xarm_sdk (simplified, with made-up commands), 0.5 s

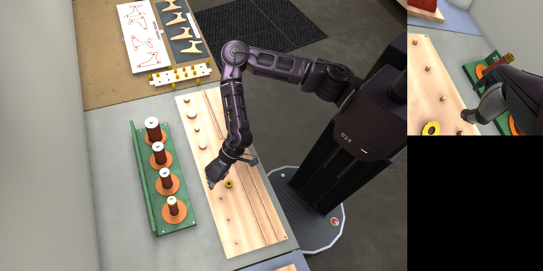R 467 -236 90, 1 0 -100, 100 3 1, 25, tips 12 13 104, 13 66 105, 6 37 62, -8 34 55, -18 33 50. Base. Camera 761 17 1028, -35 -39 -85, -75 66 1
arm.set_servo_cartesian([466.8, -235.6, 89.5, 179.4, 0.2, 91.7])
arm.set_gripper_position(267)
arm.move_thumb(12.4, 13.3, 104.2)
arm.move_index(12.7, 65.6, 105.5)
arm.move_middle(5.7, 36.9, 62.1)
arm.move_ring(-8.0, 33.8, 55.2)
arm.move_little(-17.9, 32.9, 49.8)
base.move(0.0, 0.0, 0.0)

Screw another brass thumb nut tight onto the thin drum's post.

arm.set_servo_cartesian([412.2, -223.1, 46.4, 179.9, 0.0, 102.8])
arm.set_gripper_position(271)
arm.move_thumb(12.6, 13.5, 104.2)
arm.move_index(12.7, 65.8, 105.5)
arm.move_middle(5.7, 37.0, 61.4)
arm.move_ring(-8.1, 34.0, 55.3)
arm.move_little(-17.7, 32.9, 49.9)
base.move(-0.2, -0.1, 0.0)
